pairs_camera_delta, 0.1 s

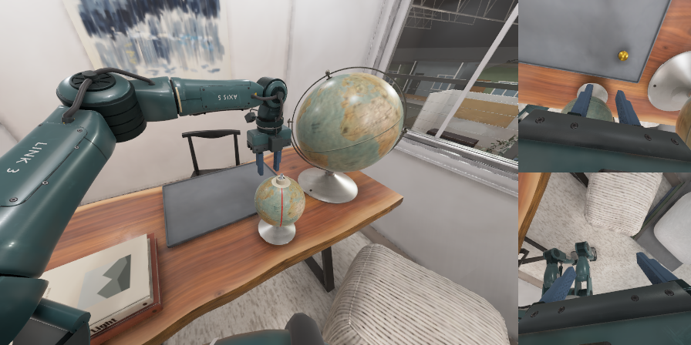R 414 110 172, 0 82 57, 98 12 -17, 110. L 28 -12 514, 1 82 57, 91 -24 34, 42. Base. Head 12 35. Camera 1200, 0 -82 -57

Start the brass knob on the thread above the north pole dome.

R: position x=+0 y=+0 z=+0 | L: position x=+2 y=+11 z=+32 rotation rx=+0.0 ry=-18.7 rz=-12.5 | base forward=+0 left=+0 turn_left=+0.0
